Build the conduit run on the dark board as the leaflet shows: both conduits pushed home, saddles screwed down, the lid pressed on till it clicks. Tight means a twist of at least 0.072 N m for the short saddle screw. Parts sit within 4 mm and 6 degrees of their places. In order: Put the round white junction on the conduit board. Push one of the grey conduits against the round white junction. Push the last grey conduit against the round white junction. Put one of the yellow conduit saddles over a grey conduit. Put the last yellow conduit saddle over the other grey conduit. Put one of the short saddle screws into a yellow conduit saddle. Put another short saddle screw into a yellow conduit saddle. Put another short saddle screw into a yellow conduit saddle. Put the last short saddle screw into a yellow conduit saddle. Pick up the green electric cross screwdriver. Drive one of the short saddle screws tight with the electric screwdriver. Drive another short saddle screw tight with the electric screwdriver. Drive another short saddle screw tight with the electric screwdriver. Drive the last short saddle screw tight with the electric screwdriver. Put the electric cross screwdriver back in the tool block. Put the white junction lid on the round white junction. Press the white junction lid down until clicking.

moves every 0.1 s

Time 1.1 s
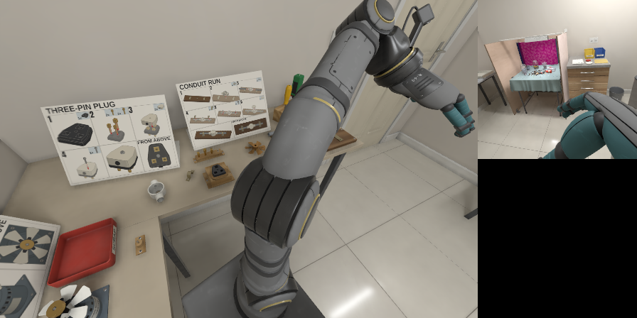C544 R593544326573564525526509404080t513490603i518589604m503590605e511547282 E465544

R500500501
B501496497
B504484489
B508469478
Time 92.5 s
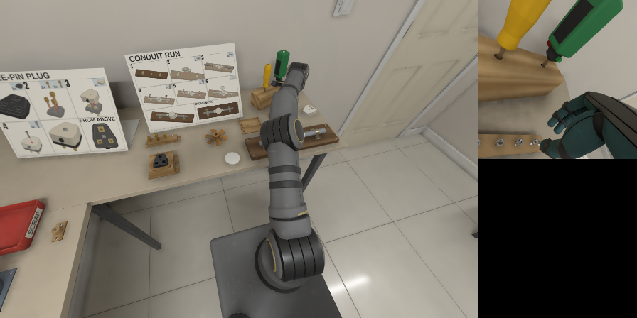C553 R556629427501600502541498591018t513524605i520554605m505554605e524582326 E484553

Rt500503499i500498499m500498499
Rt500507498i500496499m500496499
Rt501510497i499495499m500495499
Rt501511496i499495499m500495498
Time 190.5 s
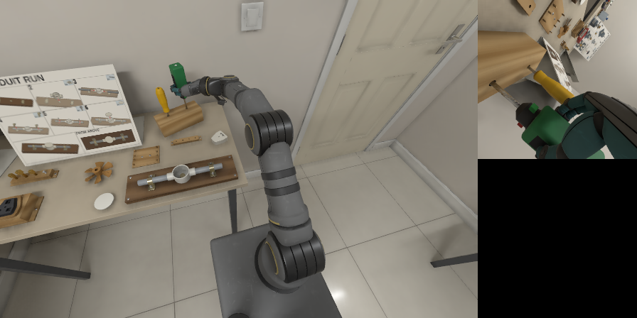C553 R445600413442518580419500441036t514515604i521564605m506564605e517572319 E484553

R501448499
R501462499
R501479500
hold
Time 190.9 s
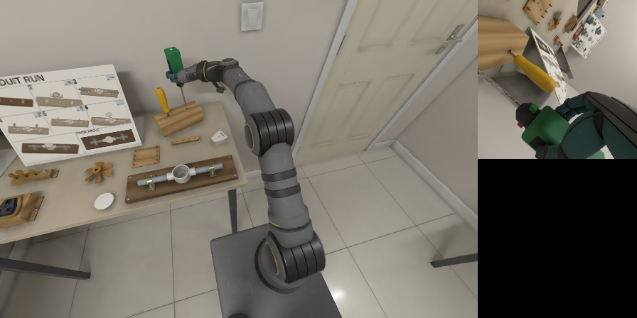C553 R445587413442518580419500441036t514515604i521564605m506564605e516569317 E484553

hold
hold
R508499480505501503500t500524494
R515500460510502506500
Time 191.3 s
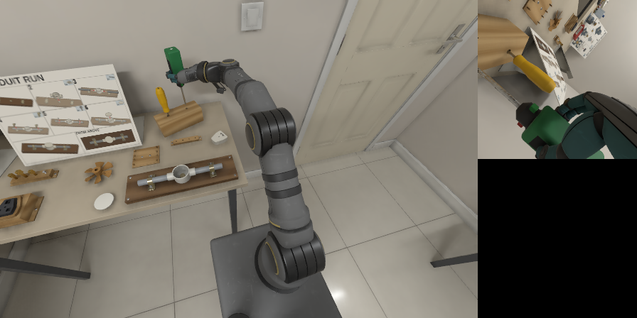C553 R446587411442515580419500442036t513515605i521564605m506564605e517568316 E484553

R515500441513505508500
R508501434512508508500
R496503434509511507500
R485503435505514506500
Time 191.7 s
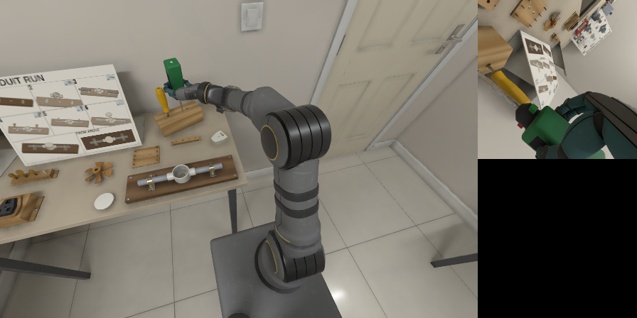C553 R448587391450499586414499450036t513515605i521564605m506564605e522554300 E484553

R473503439500516504500
R464502446496518502500
R455501461492517498500
R448501478490516495500
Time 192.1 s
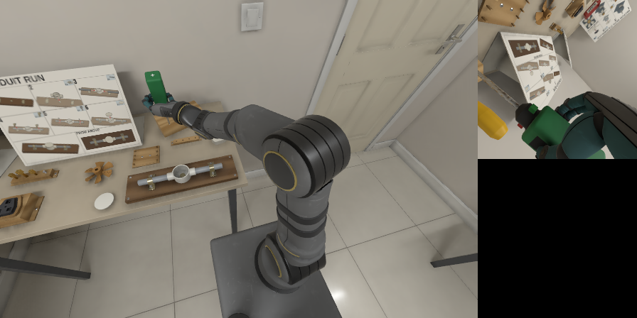C553 R437587375468501595405496468036t513515605i521564605m506564605e522549286 E484553

R446500503487510492500
R450499521487506491500
R466498524490502493500
R483497516
